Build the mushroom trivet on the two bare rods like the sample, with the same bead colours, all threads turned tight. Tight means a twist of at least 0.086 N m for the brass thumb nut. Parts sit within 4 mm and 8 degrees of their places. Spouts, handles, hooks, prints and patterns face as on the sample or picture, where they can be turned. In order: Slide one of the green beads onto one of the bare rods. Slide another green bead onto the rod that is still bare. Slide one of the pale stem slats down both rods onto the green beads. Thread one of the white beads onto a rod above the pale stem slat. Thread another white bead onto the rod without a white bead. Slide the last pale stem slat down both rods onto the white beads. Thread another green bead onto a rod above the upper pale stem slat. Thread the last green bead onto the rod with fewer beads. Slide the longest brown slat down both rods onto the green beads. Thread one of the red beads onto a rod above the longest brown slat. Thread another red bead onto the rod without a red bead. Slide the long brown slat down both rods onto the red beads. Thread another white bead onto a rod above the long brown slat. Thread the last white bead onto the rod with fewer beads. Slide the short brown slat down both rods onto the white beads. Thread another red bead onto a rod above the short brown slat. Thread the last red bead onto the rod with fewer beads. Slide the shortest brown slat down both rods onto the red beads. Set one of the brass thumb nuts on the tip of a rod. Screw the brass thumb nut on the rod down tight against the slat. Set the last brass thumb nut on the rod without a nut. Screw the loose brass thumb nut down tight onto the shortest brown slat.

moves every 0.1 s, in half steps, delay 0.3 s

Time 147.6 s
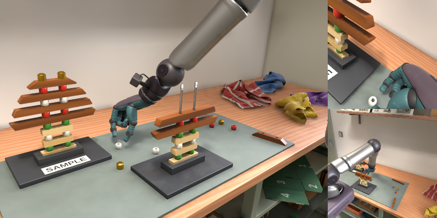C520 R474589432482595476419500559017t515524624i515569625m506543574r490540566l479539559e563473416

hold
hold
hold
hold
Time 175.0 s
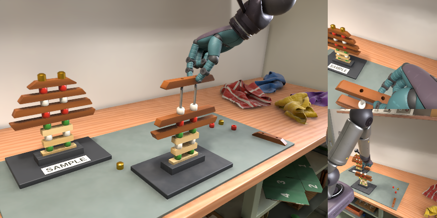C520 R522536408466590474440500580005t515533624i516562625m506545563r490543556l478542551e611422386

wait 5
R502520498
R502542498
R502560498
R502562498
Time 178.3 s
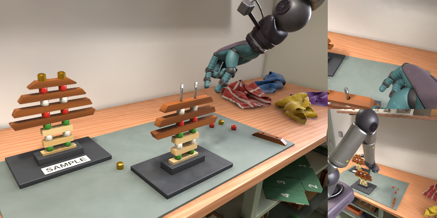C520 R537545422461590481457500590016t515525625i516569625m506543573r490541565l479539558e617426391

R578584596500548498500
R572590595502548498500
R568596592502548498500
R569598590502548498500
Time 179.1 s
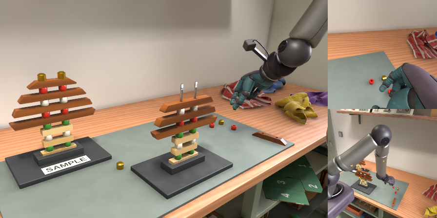C520 R562569455456590503508501600016t515525625i516569625m506544574r490541566l478539559e617443408

R531540538500522498500
R517520519
hold
hold
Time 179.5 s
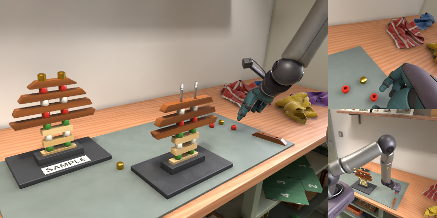C520 R572582468459590513531501595016t515525625i516569625m506544574r490541566l478539559e614455416

hold
hold
R489512502
R479526504502500498500
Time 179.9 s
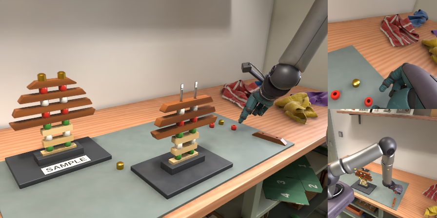C520 R574585471460591515536501593016t515525625i516569625m506544574r490541566l478539559e613458418

R472538507
R475542505
R483534505
R492526500
R496514499
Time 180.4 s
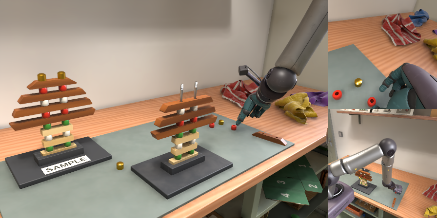C520 R572588472461591515536500593016t515525625i516569625m506544574r490541566l478539559e611461420

hold
hold
hold
Rt500506500i500495500
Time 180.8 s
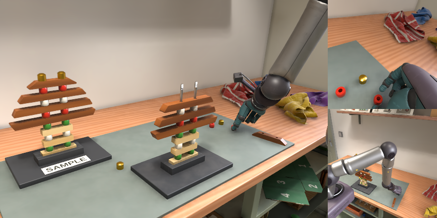C520 R570593473461591516536499593016t515525625i516569625m506544574r490541566l478539559e609466422

hold
Rt500506500i500495500
Rt500505500i500495500
Rt500505500i500495500
Rt500501500i500499500
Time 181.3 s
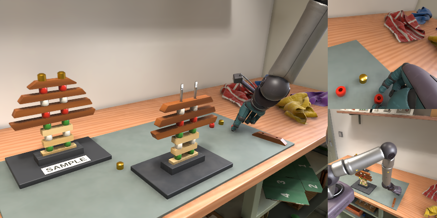C520 R570593473461591516536499593011t515529625i516565625m506544574r490541566l478539559e609466422

Rt500505498i501495498m500500499r500500499
Rt500509497i501491497m500500497r500500497l501501498
R501498496t500510497i501490497
R499486494t500511497m500500497r500500497l501501497
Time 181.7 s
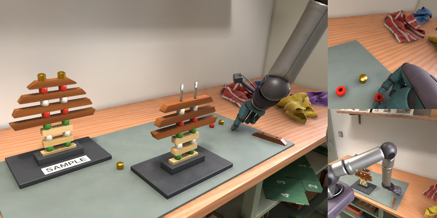C520 R570593473461591516536499593007t515531625i515563626m506544574r490541566l478539559e609466422

R498470489498500502500m500500497r500500497
R492446478m500500497l500500498
R482426464t501510497m500500497r500500497l500500498e496428469
R468406445500494500500e486410457
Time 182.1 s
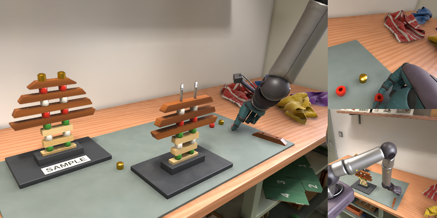C520 R570593472461591516536499593005t515532624i515561625m507544572r490541563l479540557e609466422

R454396430500492500500i502490497m500500497r500500497l500501498e477400447
R444394418500488500500
R435396411500488500500m500500497r500501497l500501498
R432400406500486500500
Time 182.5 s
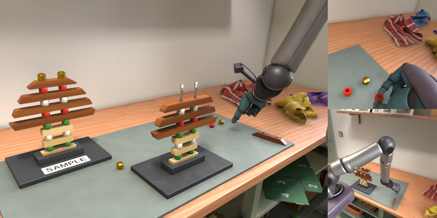C520 R567583468460591515535500594005t516533624i515561625m507544568r490541560l479540554e608456418

R431402404500486500500m500500497l500501498
R433402402500486500500m500501498r499501499
R433404402500488500500
R435402402500488500500
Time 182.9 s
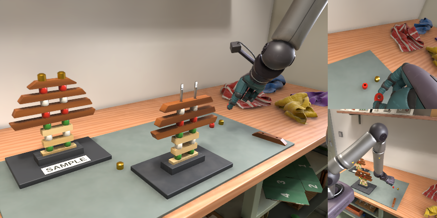C520 R558567455459591512529500596005t516533624i516561625m507544565r490541557l478541552e602440407

R435404400500488500500
R436406398500488500500
R434412396500486500500
R425426392498486502500
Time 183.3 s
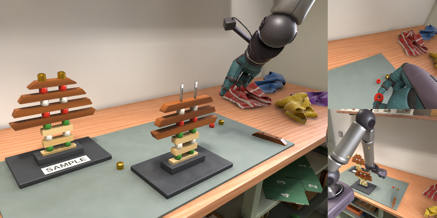C520 R547551440459591510523500597005t516533624i516561625m507545563r490542556l478542551e595425392

R421444391498486502500
R422468404498488502500
R436488421e481496480
R456498451500494500500
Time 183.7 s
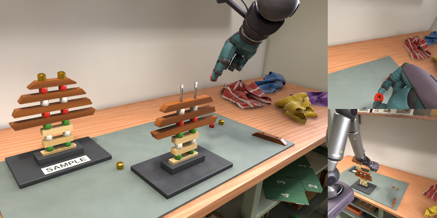C520 R536537423458591507516500599005t516533624i516561625m507545563r490542556l478542551e590414371

hold
hold
hold
R502500498
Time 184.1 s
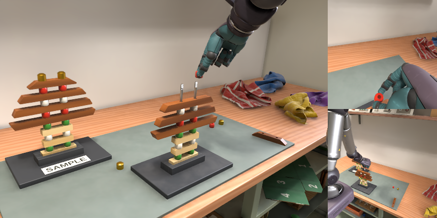C520 R525534410458591504511500599005t516533624i516561625m507545563r490542556l478542551e587412364

hold
R504502499
R504506499
R504510499
R504512499
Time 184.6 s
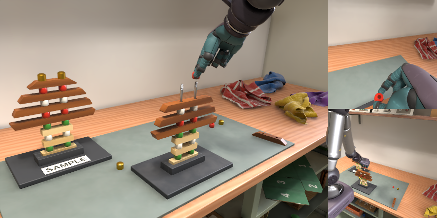C520 R523534409458591504510500599005t516533624i516561625m507545563r490542556l478542551e587412365

R504514501
R504514501
R504512499
R502508498
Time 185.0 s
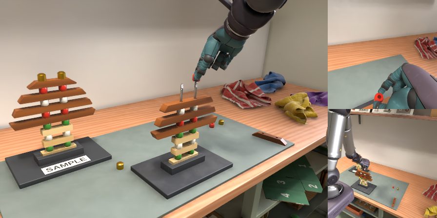C520 R524536409458591504510500600005t516533624i516561625m507545563r490542556l478542551e586413366

R502504498
hold
hold
hold
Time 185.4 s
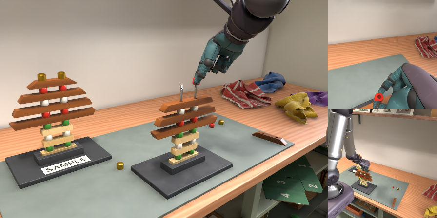C520 R524538409458591504510500600005t516533624i516561625m507545563r490542556l478542551e585414369

hold
hold
R504500501
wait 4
R502522498
R502544498
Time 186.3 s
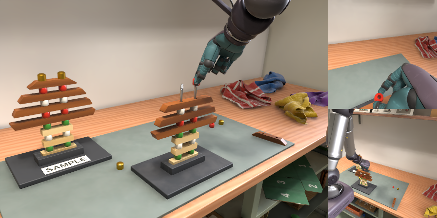C520 R524538409458591504510500600005t516533624i516561625m507545563r490542556l478542551e585414370

R502552498
R502542500
R502524500
hold
hold
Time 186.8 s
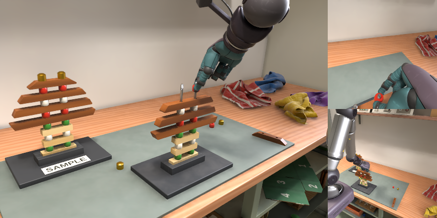C520 R524543409458591504510500600005t516533624i516561625m507545563r490542556l478542551e582417376

hold
hold
Rt500507498i500492498r500501500
R504498499t500502499i500497499
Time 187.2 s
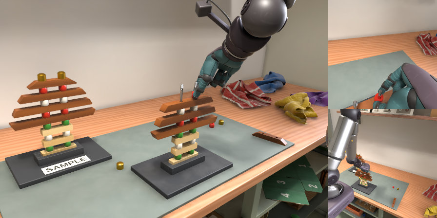C520 R524546409458591504510500600005t516533624i516561625m507545563r490542556l478542551e580420380

R506498499t500499500i500501500r500499500
R508496500t500497500i500503500r500499500
R510494502t500496500i500505500
R516492503t500493500i500507500m500498503r500500503l500498504
R529488508t500495500i500504500m500499503r500499504l500499503
